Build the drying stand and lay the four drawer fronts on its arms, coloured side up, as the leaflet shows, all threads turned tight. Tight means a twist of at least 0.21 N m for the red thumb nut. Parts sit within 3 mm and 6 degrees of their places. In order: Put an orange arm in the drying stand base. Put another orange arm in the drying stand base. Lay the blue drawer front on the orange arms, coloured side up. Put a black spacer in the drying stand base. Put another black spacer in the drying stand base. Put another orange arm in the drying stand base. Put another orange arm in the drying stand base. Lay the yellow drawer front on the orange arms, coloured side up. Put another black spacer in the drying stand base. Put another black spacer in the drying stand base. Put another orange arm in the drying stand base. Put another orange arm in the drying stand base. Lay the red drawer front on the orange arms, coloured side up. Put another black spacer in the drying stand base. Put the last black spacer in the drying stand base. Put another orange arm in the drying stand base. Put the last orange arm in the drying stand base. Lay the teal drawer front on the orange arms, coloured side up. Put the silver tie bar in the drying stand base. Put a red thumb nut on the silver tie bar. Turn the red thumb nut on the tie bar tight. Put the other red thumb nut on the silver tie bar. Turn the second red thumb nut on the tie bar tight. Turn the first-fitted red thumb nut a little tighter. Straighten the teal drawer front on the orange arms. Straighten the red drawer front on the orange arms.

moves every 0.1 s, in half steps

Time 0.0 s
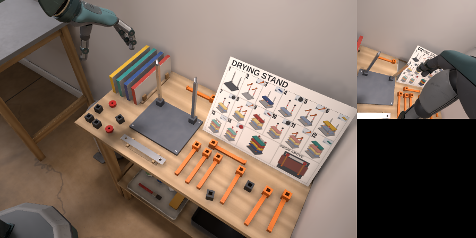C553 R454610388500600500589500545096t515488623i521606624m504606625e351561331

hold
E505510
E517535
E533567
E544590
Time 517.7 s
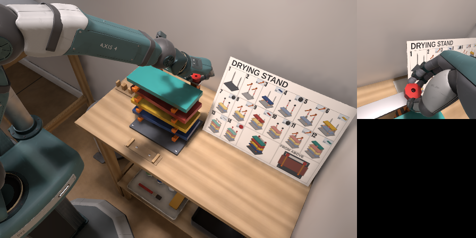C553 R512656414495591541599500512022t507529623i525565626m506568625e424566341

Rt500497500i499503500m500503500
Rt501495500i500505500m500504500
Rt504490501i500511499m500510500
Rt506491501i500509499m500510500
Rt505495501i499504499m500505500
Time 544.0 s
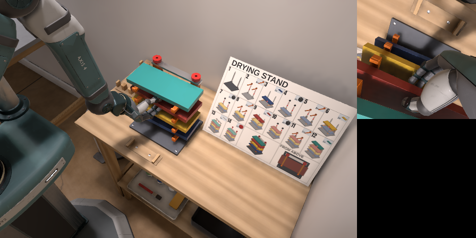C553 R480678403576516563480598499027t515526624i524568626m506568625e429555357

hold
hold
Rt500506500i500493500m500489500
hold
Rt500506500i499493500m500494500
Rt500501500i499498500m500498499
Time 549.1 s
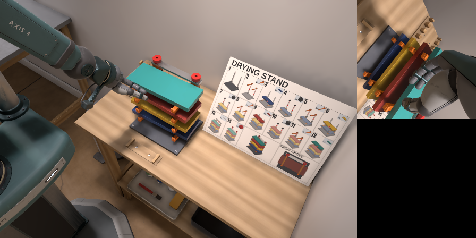C553 R471653389580560496467549581028t515525624i524568625m506568625e403534331

R500458494526554531500
R500460494524552529500
R500464494521548526500
R500468494518542523500
R501474496515534518500
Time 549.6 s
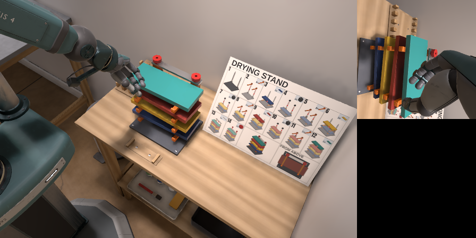C553 R470643387555581480499525597028t515525624i524568625m506568625e398532324

R501482496510526514500
R501490498506514508500
hold
hold
hold
Rt500487500i500513500m500512500
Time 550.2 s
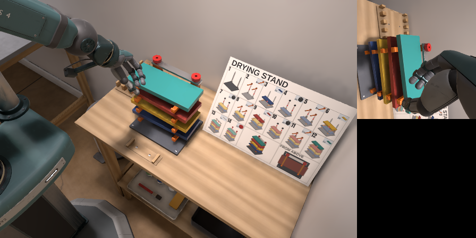C553 R469640386545587478512519597028t515525624i524568625m506568625e396531323

Rt500477500i500523500m500522500
Rt500480500i500519500
Rm500511500
hold
hold
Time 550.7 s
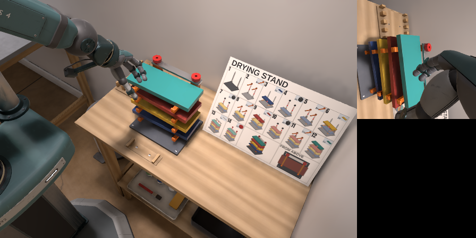C553 R469640386545586478512519597072t515503624i524590626m506591625e396531323

hold
hold
hold
hold
hold
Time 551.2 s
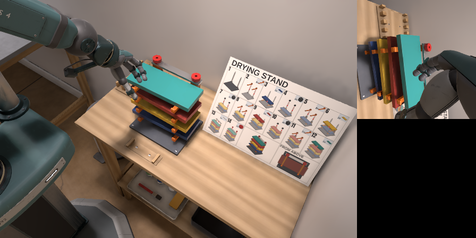C553 R469640386545586478512519597073t515503624i524590626m506591625e396531323

hold
hold
hold
hold
hold
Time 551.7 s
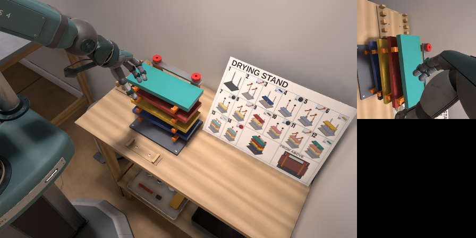C553 R469640386545586478512519597073t515503624i524590626m506591625e396531323

done
